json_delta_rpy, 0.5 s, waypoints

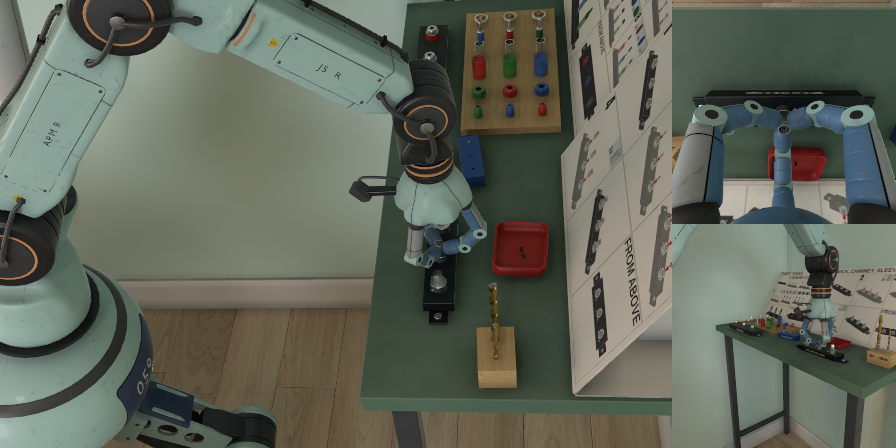R 478 66 26, 1 0 -100, 53 85 1, 8, tips 0 -11 131, 10 7 131, -12 5 131. Camera 552 -797 958, -16 70 -70, 99 8 -15

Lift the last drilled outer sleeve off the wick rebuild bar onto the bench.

{"arm": {"position": {"x": -0.1, "y": 0.0, "z": 6.0}, "rotation": {"roll": 0.2, "pitch": -0.1, "yaw": 0.0}, "grip": 0.11, "thumb": {"thumb_x": 0.0, "thumb_y": -4.6, "thumb_z": 0.7}, "index": {"index_x": 3.3, "index_y": 1.7, "index_z": 0.4}, "middle": {"middle_x": -3.0, "middle_y": 2.3, "middle_z": 0.8}}}
